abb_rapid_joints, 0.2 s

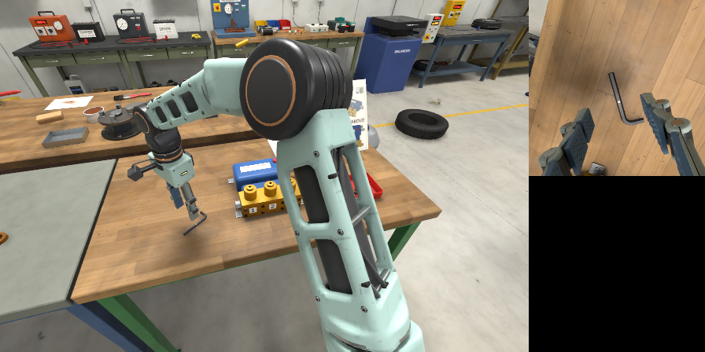R joints -19 36 29 86 -18 63 -87, 459 342 981, 0 0 -100, 66 75 0, 58. Torso joints 340. Base. Camera 5 133 1485, 76 -2 -65, -3 -100 0
MoveAbsJ [-18.8,35.7,28.9,85.9,-18.3,62.9,-87.2], vmax, fine, tool0;
g_MoveTo 58.5;
Set_torso [340.4];
Set_base [0.0,0.0,0.0];

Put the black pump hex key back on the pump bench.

MoveAbsJ [-18.6,33.9,29.7,82.7,-17.1,67.9,-88.2], vmax, fine, tool0;
g_MoveTo 69.8;
Set_base [0.1,-0.1,0.0];
